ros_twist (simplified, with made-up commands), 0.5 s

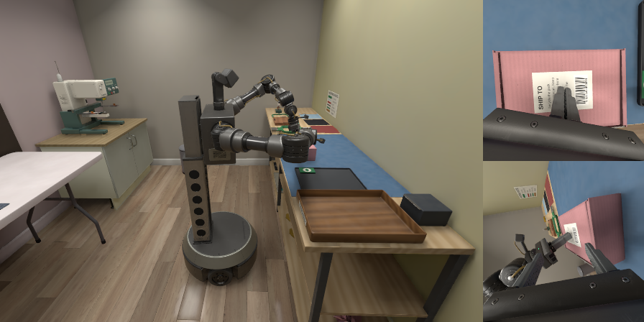R 549 -50 163, 23 91 -34, -3 -34 -94, 80. L 568 91 99, 32 -12 -94, -35 -94 0, 2. Base. Camera 100 -1305 615, 5 90 -42, 100 -6 -2

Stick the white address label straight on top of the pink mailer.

right_twist: {linear: {x: -0.002, y: -0.053, z: 0.046}, angular: {x: 0.00, y: 0.00, z: 0.00}}
right_gripper: {position: 0.080}
left_twist: {linear: {x: -0.005, y: -0.051, z: 0.025}, angular: {x: 0.00, y: 0.00, z: 0.00}}
left_gripper: {position: 0.006}
cmd_vel: {linear: {x: 0.000, y: 0.000}, angular: {z: 0.000}}
